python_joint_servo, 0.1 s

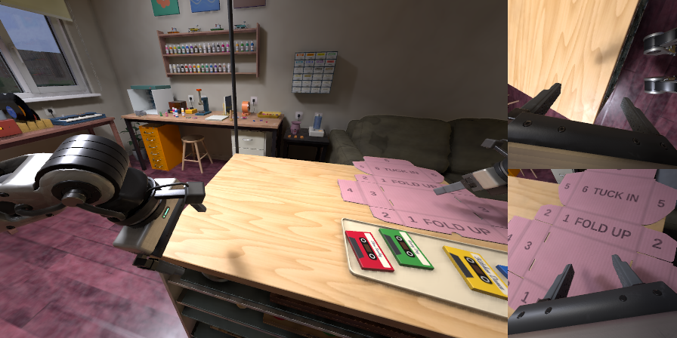R joints 90 75 -90 34 -60 67 -56, 478 -689 856, 60 9 -79, 15 -99 0, 70. L joints 85 45 -72 130 -99 85 -26, 381 82 890, 31 -29 -91, -87 29 -39, 110. Torso joints 266. Base. Camera 130 -13 1167, 87 -13 -48, -15 -99 0
right.servo_j([1.577, 1.300, -1.574, 0.585, -1.045, 1.167, -0.973])
right.gripper.move(0.070)
left.servo_j([1.490, 0.781, -1.251, 2.265, -1.735, 1.482, -0.458])
left.gripper.move(0.110)
torso.move(0.266)
base.move(0.000, 0.000, 0.000)

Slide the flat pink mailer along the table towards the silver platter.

right.servo_j([1.523, 1.289, -1.567, 0.565, -1.003, 1.140, -1.001])
left.servo_j([1.491, 0.778, -1.251, 2.263, -1.735, 1.482, -0.458])
